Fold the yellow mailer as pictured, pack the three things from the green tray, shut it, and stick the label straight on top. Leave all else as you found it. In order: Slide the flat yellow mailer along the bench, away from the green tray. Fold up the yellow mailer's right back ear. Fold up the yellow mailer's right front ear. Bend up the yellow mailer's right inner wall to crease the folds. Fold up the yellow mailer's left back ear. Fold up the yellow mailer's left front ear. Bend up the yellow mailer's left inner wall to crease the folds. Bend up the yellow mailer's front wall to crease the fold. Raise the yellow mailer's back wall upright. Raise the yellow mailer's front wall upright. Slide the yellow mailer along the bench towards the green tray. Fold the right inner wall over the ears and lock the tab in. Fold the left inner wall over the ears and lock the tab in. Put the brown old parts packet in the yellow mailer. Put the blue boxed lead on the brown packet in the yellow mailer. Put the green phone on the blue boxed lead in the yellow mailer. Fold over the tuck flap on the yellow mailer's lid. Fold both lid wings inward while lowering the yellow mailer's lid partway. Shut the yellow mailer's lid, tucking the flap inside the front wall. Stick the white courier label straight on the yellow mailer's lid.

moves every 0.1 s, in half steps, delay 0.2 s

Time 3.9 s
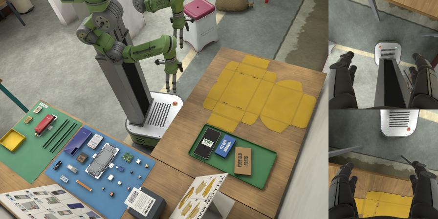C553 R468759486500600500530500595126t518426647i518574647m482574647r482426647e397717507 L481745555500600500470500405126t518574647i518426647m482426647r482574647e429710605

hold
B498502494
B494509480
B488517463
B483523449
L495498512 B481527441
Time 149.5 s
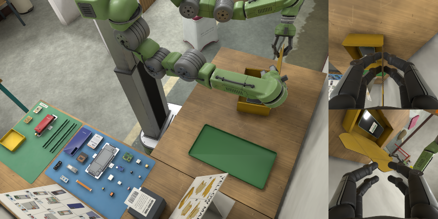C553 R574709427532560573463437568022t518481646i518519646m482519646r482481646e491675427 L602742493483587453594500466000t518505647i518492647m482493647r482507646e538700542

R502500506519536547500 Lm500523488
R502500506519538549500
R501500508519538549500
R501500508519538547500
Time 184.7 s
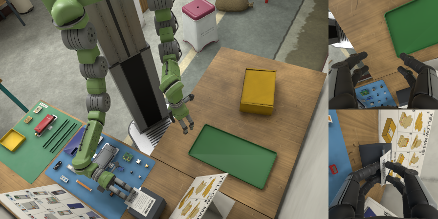C553 R414764336581530450525404484005t518489647i518511647m482513647r482487647e375733443 L475750410504600494558493419072t518544647i518456647m482456647r482544647e468709488

Rt500504500m500495500r500505500
Rt500501500i500497499m500497500r500503500
Rt500504498i500492497m500495498r500505498
R502498502t500508496i500487494m500491495r500509495
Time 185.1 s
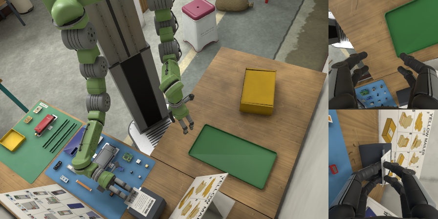C553 R414764336581530450525404484000t518493647i518507647m482508647r482492647e375733443 L475750410504600494558493419072t518544647i518456647m482456647r482544647e468709488

Rt500510494i500485492m500488493r500513493
R500496502t500509495r500512494 L504498502500498500500t500497500i500503500m500503500r500497500
R498484504i500486493 L522498497500486502500t500492500i500508500m500508500r500492500
R496468506m500489495 L541498493498476502500t500488500i500512500m500512500r500488500
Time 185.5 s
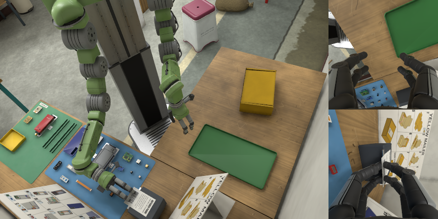C553 R414764336581529450525404484000t518494646i518506647m482507646r482494646e375733443 L475750410504600494558493419072t518544647i518456647m482456647r482544647e468709488

R493448508r500510495 L549498491498472502500t500488500i500512500m500512500r500488500
R495434510 L549496491498470502500t500488500i500512500m500512500r500488500
R509432519498502500500 L551496491498468502500t500488500i500512500m500512500r500488500
R528442530498506498500 L551496491498468502500t500488500i500513500m500513500r500487500
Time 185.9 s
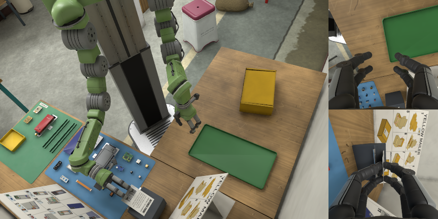C553 R413754337581530450525405484000t518494646i518506646m482506646r482494645e375733445 L485750407504600494574493433044t518529647i518470647m482470647r482530647e471707485

R557464548498510496500 L551496489498470504500t500489500i500512500m500512500r500487500
R580482565496514496500 L551498491498470504500t500496499i500506498m500506498r500494498
R589490574496516498500 L549496491498470502500t500487495i500518493m500518493r500482493
R589494576496516496500 L549496491498470502500t500498499i500503499m500503499r500497499
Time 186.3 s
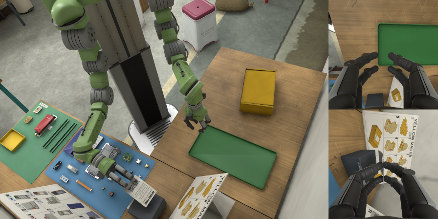C553 R422746344578528444523404483000t518494646i518506646m482506646r482494645e378735453 L494749404502600494586495449018t518517647i518483647m482483647r482517647e475705482

R587496574496516496500 L549496489498470502500t500492497i500512496m500512496r500488496
R585498574496518496500 L549496487498470502500t500504503i500494504m500494504r500506504
R584498572496516496500 L547496489498472500500t500498500i500503500m500503500r500497500
R578500567496516498500 L543496489498472500500t500504502i500493503m500494503r500506503
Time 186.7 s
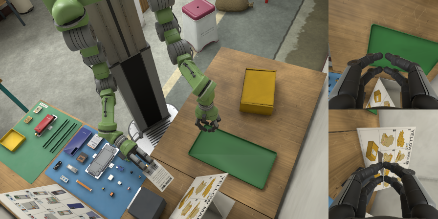C553 R442745359571526434519403483000t518494646i518506646m482506646r482494645e380737474 L506749402502600494596496471000t518509644i518493643m482493643r482507643e480703478

R568500559496514498500 L539496490498476502500t500503501
R561500552496510498500 L535496492498480502500
R557500548496510498500 L530498494498480500500
R561500550498510498500 L530498494498480500500
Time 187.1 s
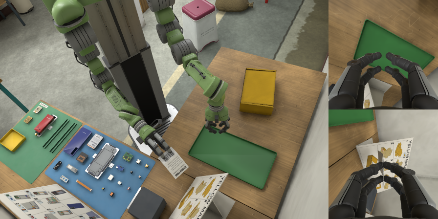C553 R458745373563523426515403483000t518494646i518506646m482506646r482494645e374734482 L515748399502600494599498490010t518513646i518487646m482488646r482512646e485699474

R567500554498512498500 L537496492498478502500m500499500r500501500
R572500559496514496500 L541496491498474502500
R580500565496518496500 L547496489498472502500
R574498561496516496500 L543498491498474502500
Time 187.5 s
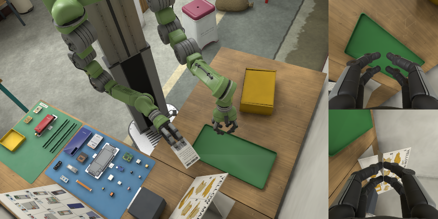C553 R472745384557520420512402484000t518494646i518506646m482506646r482494645e373735479 L523748397502600493600499507012t518514646i518486646m482486647r482514647e489697471

R544496537498508498500 L524498496
R511496513 L504496500498496500500
hold
L494496502
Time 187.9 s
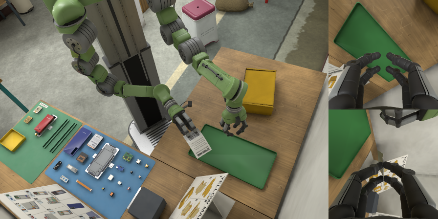C553 R485745393549518415509402485000t518494646i518506646m482506646r482494645e381738474 L530748395501600493598501521012t518514646i518486646m482486647r482514647e494694468

hold
hold
R500502500 L500502500
L498502498
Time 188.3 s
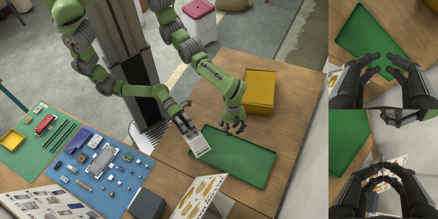C553 R484745393550518415509402485000t518494646i518506646m482506646r482494645e381738474 L530748395501600492598500521012t518514646i518486646m482486647r482514647e494694468

hold
R496498502
hold
Ri500485493r500509496
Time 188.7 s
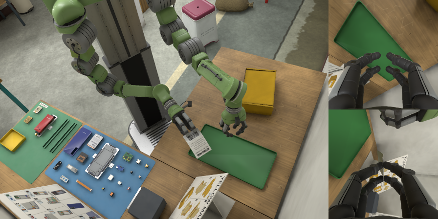C553 R484745393550518415509402485000t518494646i518506646m482506646r482494645e381738474 L530748394501600492598500521012t518514646i518486646m482486647r482514647e494694468

B501500503
B502500512
L500498502 B504500524
B506500536
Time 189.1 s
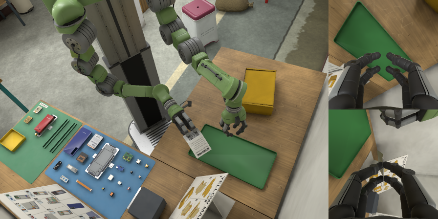C553 R485745394550518416509402485000t518494646i518506646m482506646r482494645e381738473 L530748395501600492598500522012t518514646i518486646m482486647r482514647e494694468

B507500546
B508501555
B510501562
B511501569
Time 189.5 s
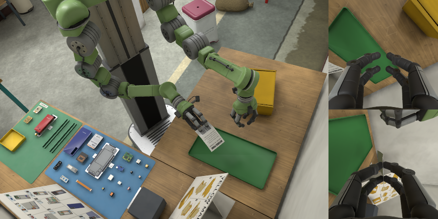C553 R500745401560518422511402486000t518494646i518506646m482506646r482494645e386738468 L546748408502600492594500534012t518514646i518486646m482486647r482514647e500694475

B512500573
B512500576
B512501576
B512501575
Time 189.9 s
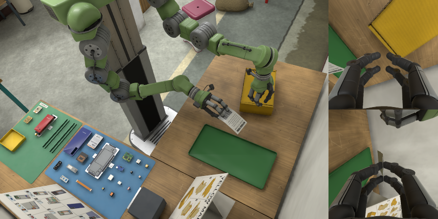C553 R526745418575518437514402489000t518494646i518506646m482506646r482494645e400738460 L569748435504600493585501553012t518514646i518486646m482486647r482514647e509694490

B512501572
B511501567
B510501560
B508500552
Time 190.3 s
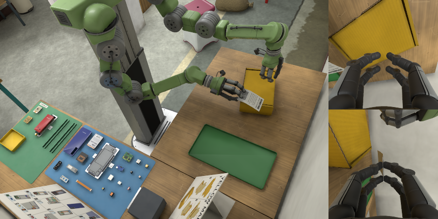C553 R548745442588518455516402492000t518494646i518506646m482506646r482494645e416738454 L586748468505600494571501571012t518514646i518486646m482486647r482514647e516694508

B506500542
B505500532
R496498500 B503500520
B501500509
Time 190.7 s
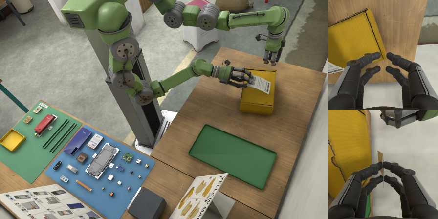C553 R560745461593518469517402494000t518494646i518506646m482506646r482494645e428738453 L593748491506600495559501580012t518514646i518486646m482486647r482514647e518694522

hold
hold
R500504496502498506500 L499502490
R504510494503498510500 L501508480
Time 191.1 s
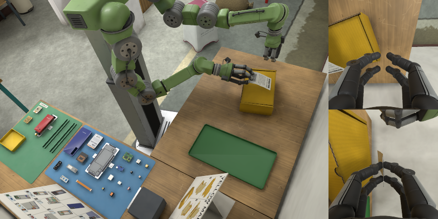C553 R561745464594518471517402495000t518494646i518506646m482506646r482494645e431738453 L594748496506600495557500582012t518514646i518486646m482486647r482514647e518694525

R506514494503498512500 L502510476
R504512494503498512500 L499510478
R500506496 L499504488
R498500500502500504500
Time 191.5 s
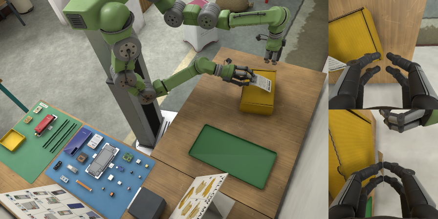C553 R563748463593525473524403493000t518494646i518506646m482506646r482494645e432737453 L595750491506600495557500582012t518514646i518486646m482486647r482514647e519693523

hold
R498500502500500500500
R498500500
hold
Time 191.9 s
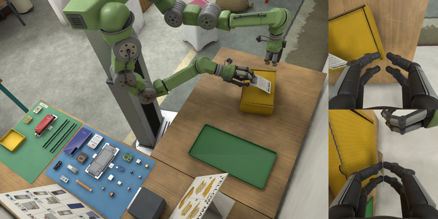C553 R563748463592528474527404492000t518494646i518506646m482506646r482494645e432737453 L595750490506600495557500582012t518514646i518486646m482486647r482514647e519693523

Rt500509496r500508497
hold
R496498502
hold
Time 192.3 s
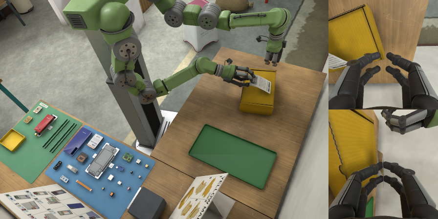C553 R563748463592528474527404492000t518494646i518506647m482506646r482494646e432737453 L595750490506600495557500582012t518514646i518486646m482486647r482514647e519693523

hold
hold
R500512500505502516500 L495504484
R500526500510506533500 L490508467
R500526500508504533500 L489510459
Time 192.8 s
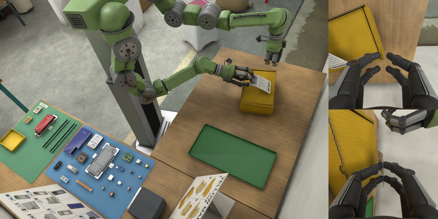C553 R563748463592528474527404492000t518494646i518506647m482506646r482494646e432737453 L595750490506600495557500582012t518514646i518486646m482486647r482514647e519693523

R500522500507500522500 L491512459500498500500
R500520500505500516500 L491512459
R498520500505500514500 L489510457
L482510441
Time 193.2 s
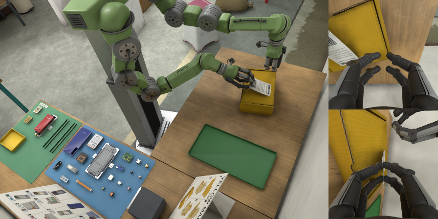C553 R563755463583549474547413485000t518494646i518506647m482506645r482494646e438735455 L593753481506600495557501582012t518514646i518486646m482486647r482514647e519693517

L475510420
L472508412
R498500500i500484492m500491496 L471510414
L478516436500500498500
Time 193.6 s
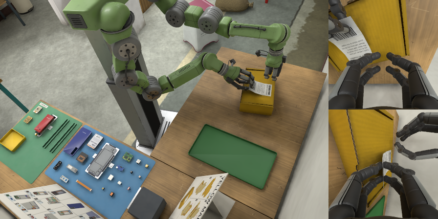C553 R563758463580554475552416484000t518494646i518506647m482506646r482494646e439734455 L590756469506600495557501582012t518514646i518486646m482486647r482514647e519691511

L486522463
L493524486
L496520500
L496512504
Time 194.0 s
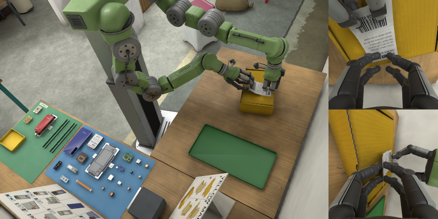C553 R563758462580554475551416484000t518494646i518506646m482506646r482494646e439735455 L585760454507600496557500582012t518514646i518486646m482486647r482514647e519688503

R498498502
hold
Lt500501501
Rt500497499i500502500m500502500r500498500 Li500499501
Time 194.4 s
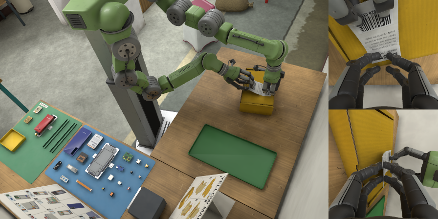C553 R563758463580554475551416484000t518494646i518506646m482506646r482494646e439734455 L585761454507600495557500582011t518514646i518486646m482486647r482514647e519688502

hold
Rt500497499m500503500r500498500
Rt500497499i500503500r500497500
Rt500496500m500503500
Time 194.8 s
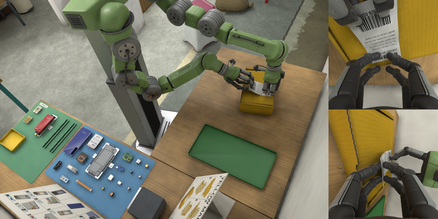C553 R563758463580554475551416484000t518492646i518506646m482507646r482493646e439734455 L585761454507600496557500582011t518514646i518486646m482486647r482514647e520688502

Rt500496500i500503500r500497500 Lt500501502
Rm500503500
Rt501499500i500503500r500497500
Lt500502501i500499501
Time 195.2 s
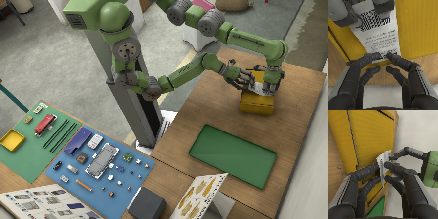C553 R563758462580554475551416484006t518487646i518509646m482510646r482489646e439735455 L585761454507600496557500582011t518513646i518486646m482486647r482514647e520688502

hold
Lt500503501
Rt499503501i500503500m500503500r500501500
Rt499504500r500502499
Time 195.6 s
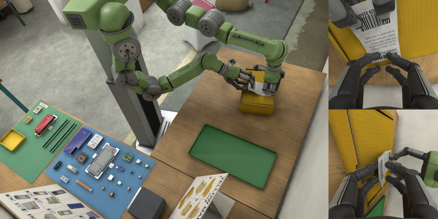C553 R563758463580554475551416484010t519485646i518512646m482512646r482486646e439735455 L585761454507600496557499582011t518513647i518486647m482486647r482514647e520688502

Rt498504501i500503500r500503499
Rt499504500i500503500m500503499r500504498 Li500498501
Rt499502500i500504501m500503500 Lt501503501
Rt500499499i500504500m500503500r500501499
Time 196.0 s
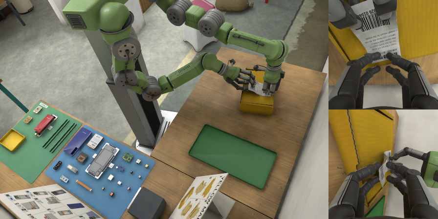C553 R562758463581554475551416484009t518489646i518515646m482515646r482488646e439735455 L585761454507600496557500582011t518513647i518487647m482486647r482514647e520688502

R498500500t501497499i500504500m500504500r500499499
R496500502
Li500497501
R494498502
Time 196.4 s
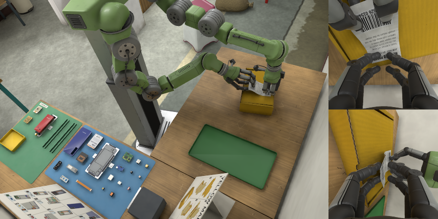C553 R563758463580554475551416484013t518489646i518519647m482518645r482489645e439735455 L585761454507600496557500582011t519514646i518487647m482486647r482514647e520688502

Lt500503501
R494496504
Rt500500501i500505501m500505501r500500501
R494498504r500501501 Lt499503502
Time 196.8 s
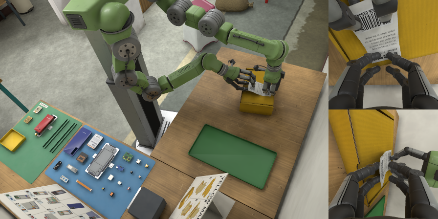C553 R562758463580554475551416484016t518488646i518520647m482520645r482487645e439735455 L585761454507600496557500582011t519514646i518486646m482486647r482514647e520688502

R494498504m500505501r500502501
R494498504t499502500i500504500m500504500
Rt499503499m500504500r500501500 Lt499504502
Rt500503498i500504500m500504500r500499500 Li500497502
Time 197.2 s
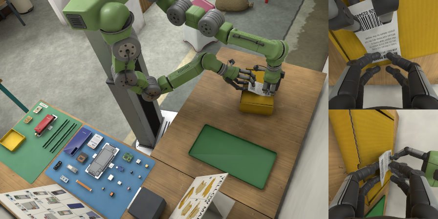C553 R562758463580554475551416484021t518487647i518524647m482525646r482488646e438735455 L585761454507600496557500582011t519513646i518486646m482486647r482514647e520688502

R496498502t501500498i500504500m500504500
R494498504t501498499i500504500m500504500
Rt502498499i500504500 Li500496501
Rm500502500
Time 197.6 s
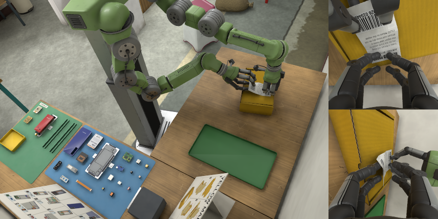C553 R561758463580554475551416484024t518488646i518529647m482529646r482488647e438735455 L585761454507600496557500582011t518514647i518487647m482486647r482514647e520688502

Rt501500500
Rt499500501i500502500m500502501r500499500
Rt499499501i500502499m500502500r500498500 Lt500505501
Rm500502500
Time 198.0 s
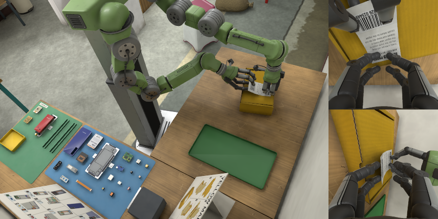C553 R560757463580554475551416484029t520486646i518532647m482532646r482488647e438735455 L585761454507600496557500582012t518514647i518486647m482486647r482514647e520688502

hold
R502502502
hold
Lt501504502
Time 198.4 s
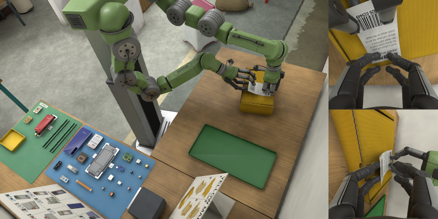C553 R561757463580554475551416484032t519486647i518534647m482534646r482486647e438735455 L585761454507600496557500582012t518514646i518486646m482486647r482514647e520688502

hold
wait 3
R498498502
R496498502 Lt500504502
hold
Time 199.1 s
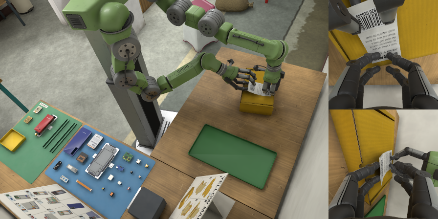C553 R561758463580554475551416484032t519486647i518534646m482534646r482486647e438735455 L585761454507600496557500582012t519514646i518486646m482486647r482514647e520688502

R498500502 Li500497502
R498500502
hold
R498500502
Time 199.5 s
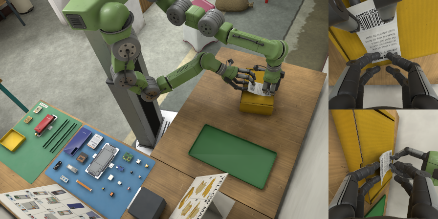C553 R560758464580554475551416484032t519486647i518534646m482534646r482486647e437735455 L585761454507600496557500582012t519514647i518486647m482486647r482514647e520688502

hold
R498500502
R496500500
hold
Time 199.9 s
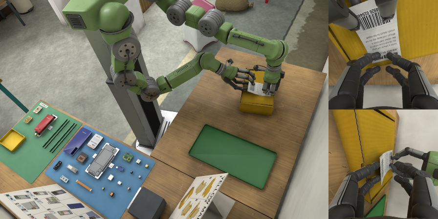C553 R560758464580554475551416484032t519486647i518534646m482534646r482486647e437735455 L585761454507600495557500582012t519514647i518486647m482486647r482514647e520688502

R498498502
hold
R498500502
Li500496501
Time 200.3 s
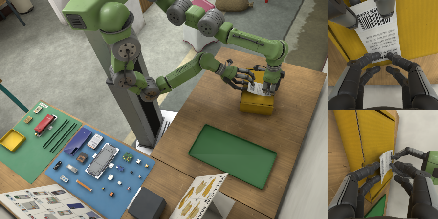C553 R559758464581554475551416484032t519486647i518534646m482534646r482486647e437735455 L585761454507600495557500582012t519514647i518486647m482486647r482514647e520688502

R496500502
hold
hold
R496500502
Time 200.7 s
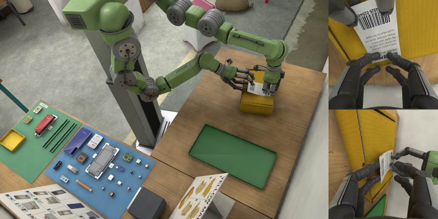C553 R559758464580554475551416484032t519486647i518534646m482534646r482486647e436735455 L585761454507600496557500582012t519514647i518486647m482486647r482514647e520688502

R494500502
R494498502
R494498504
R484498507
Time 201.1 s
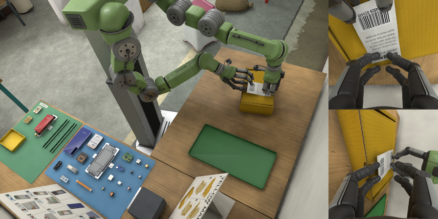C553 R558758464580554475551416484032t519486647i518534646m482534646r482486647e436735455 L585761454507600496557500582012t519514647i518486647m482486647r482514647e520688502

R471494508
R463492512
R461494512 Lt499505502
R476498506
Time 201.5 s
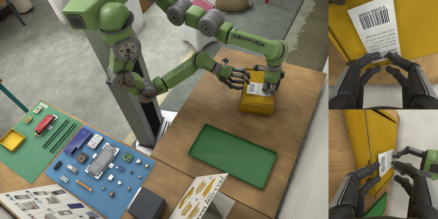C553 R554757466581554475551416484032t519486647i518534646m482534646r482486647e433735454 L585761454507600496557500582012t519514647i518486647m482486647r482514647e520688502

hold
hold
hold
R484490475 L490498507i500498502
R467480448 L479486509t500505502
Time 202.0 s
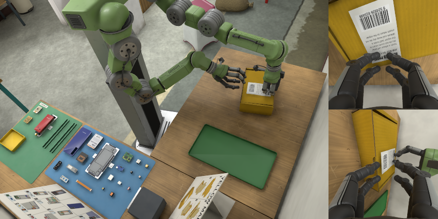C553 R549756467581554475551416484032t519486647i518534646m482534646r482486647e429735452 L585761454507600496557500582013t518514647i518485647m482486647r482514647e520688502

R458476437 L461488514t501503501
R456474437 L449498515t501498499i500502499
R456474439 L461512514t500496498i500503498
R464476444 L486518507
